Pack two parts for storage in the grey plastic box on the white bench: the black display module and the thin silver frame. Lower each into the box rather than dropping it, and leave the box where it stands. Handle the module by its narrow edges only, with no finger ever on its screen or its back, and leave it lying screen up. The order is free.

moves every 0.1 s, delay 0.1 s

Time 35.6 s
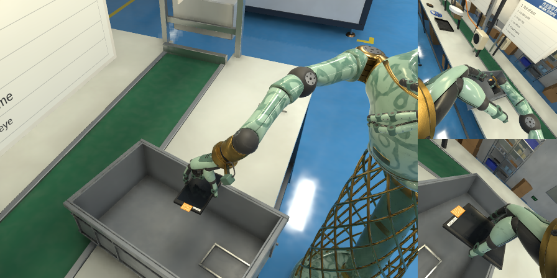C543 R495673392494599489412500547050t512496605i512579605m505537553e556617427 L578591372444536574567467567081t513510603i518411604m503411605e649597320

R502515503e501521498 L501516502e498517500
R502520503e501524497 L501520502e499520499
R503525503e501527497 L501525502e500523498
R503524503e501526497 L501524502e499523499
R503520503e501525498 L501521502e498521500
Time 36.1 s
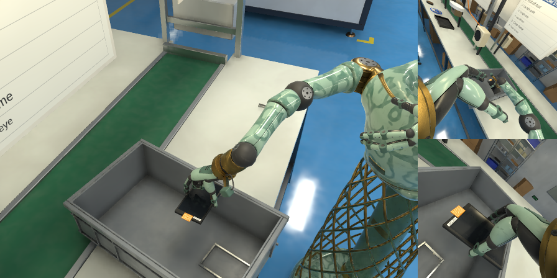C543 R495685392494599489412500547050t512496605i512579605m505537553e556627427 L578603373444536574567467567081t513510603i518411604m503411605e649607320

R503519503e501525498 L501521502e498521500
R503520503e501525498 L501521502e498522499
R503520503e501525497 L501521502e498521499
R502519503e501523497 L501519502e499520500
R502519503e501524498 L501519502e499520500
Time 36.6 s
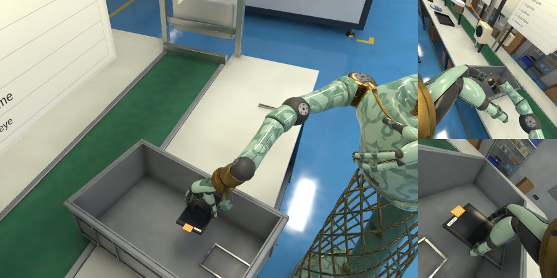C543 R495696392494599489412500547050t512496605i512579605m505537553e556639427 L578614373444536574567467567081t513510603i518411604m503411605e649619320

R503519503e501524498 L501520502e498521500
R503520503e501524498 L501520502e498522499
R502520503e501525498 L501521502e498522499
R502519503e501524498 L501520502e499521500
R503520503e501525498 L501521501e499521500
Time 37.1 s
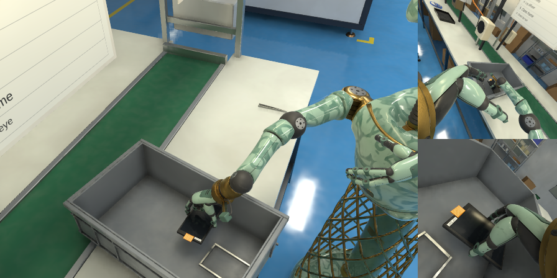C543 R495708392494599489412500547050t512496605i512579605m505537553e556651427 L578626373444536574567467567081t513510603i518411604m503411605e649630320

R503520502e501525498 L501521501e499521499
R502518503e501523498 L501519502e498519499
R502517503e501521498 L501517502e498518500
R503514503e501519499 L501514502e498517501
R503509502e501515499 L501509502e497513501
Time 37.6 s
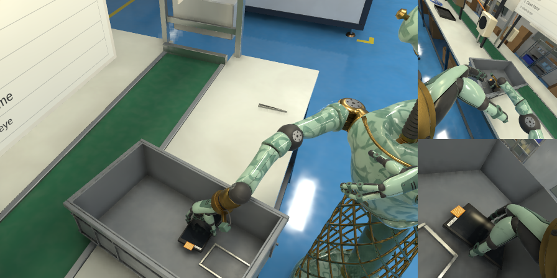C543 R495718392494599489412500547050t512496605i512579605m505537553e556662427 L578636373444536574567467567081t513510603i518411604m503411605e649641320

hold
hold
hold
hold
hold
R502501503
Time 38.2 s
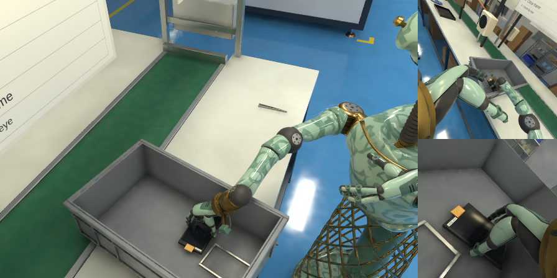C543 R495720392494599489412500547050t512496605i512579605m505537553e556665427 L578638373444536574567467567081t513510603i518411604m503411605e649644320

R502503503
R503505503
R503505502
R502505502
R502505502
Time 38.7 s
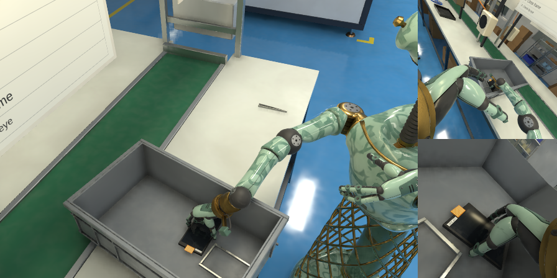C543 R495722392494599489412500547050t512496605i512579605m505537553e556666427 L578638373444536574567467567081t513510603i518411604m503411605e649644320

R502507503
R502500503
hold
R501500502
hold
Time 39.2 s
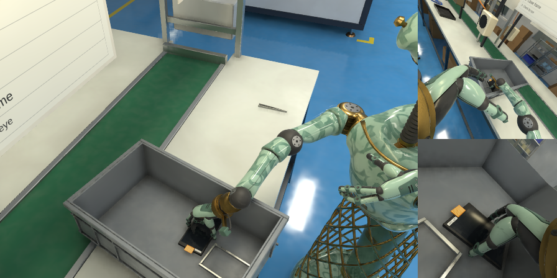C543 R495722392494599489412500547050t513496605i512579605m505537553e556666427 L578638373444536574567467567081t513510603i518411604m503411605e649644320

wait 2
Rt500511502i501490501
Rt500499500i499500500
Rt500499500i500502500
R502500503t500498499i500503500
Rt500498499i500504500
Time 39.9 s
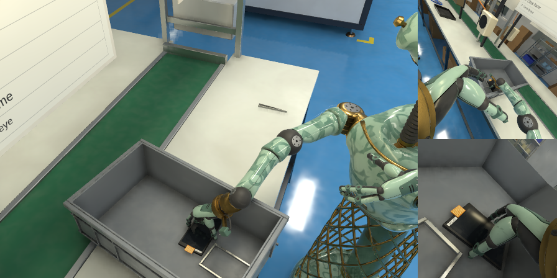C543 R495722392494599489412500547053t513493604i512580605m505537553e556666427 L578638373444536574567467567081t513510603i518411604m503411605e649644320

Rt500497499i500508498m500500502
Ri501508498m500500505
R502499502i501507498m500499506
R502495502t500499500i501502500m500499506
R503488502t500499500m500500504
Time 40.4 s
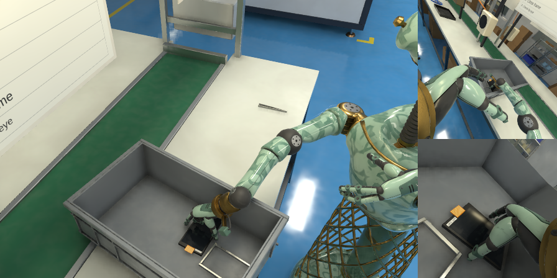C543 R495722392494599489412500547061t513490603i513590603m505537557e556666427 L578638373444536574567467567081t513510603i518411604m503411605e649644320

R503478502m500500503
R502469503i500499500
R502459504499500501500
R504453504498500503500
R507450505496500507500
